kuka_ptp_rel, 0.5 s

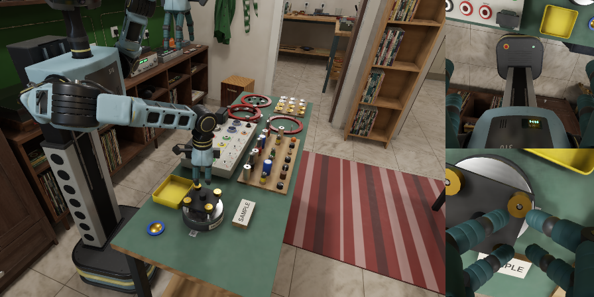R joints 113 34 -125 86 -69 71 122, 531 -192 126, 0 0 -100, -18 98 0, 13, tips 19 -16 128, 19 13 127, -19 13 127, -19 -13 127. L joints 154 -6 -128 47 -18 111 -46, 412 0 510, 0 0 -100, 0 -100 0, 112, tips 19 66 131, 19 -66 131, -19 -66 131, -19 66 131. Torso joints 674. Base. Camera 702 -811 680, -14 82 -56, 98 19 3

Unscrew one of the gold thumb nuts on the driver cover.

R: PTP_REL {A1 -1.60, A2 -0.32, A3 -0.40, A4 -0.42, A5 -0.85, A6 -1.45, A7 0.12}
R: GRIP(35.1)
R: SET_thumb({thumb_x 0.0, thumb_y -7.4, thumb_z 2.0})
R: SET_index({index_x 0.0, index_y 10.6, index_z 3.5})
R: SET_middle({middle_x 0.0, middle_y 10.6, middle_z 3.5})
R: SET_ring({ring_x 0.0, ring_y -10.5, ring_z 3.5})
L: PTP_REL {A1 -0.05, A2 0.00, A3 -0.02, A4 -0.05, A5 -0.02, A6 0.01, A7 -0.04}
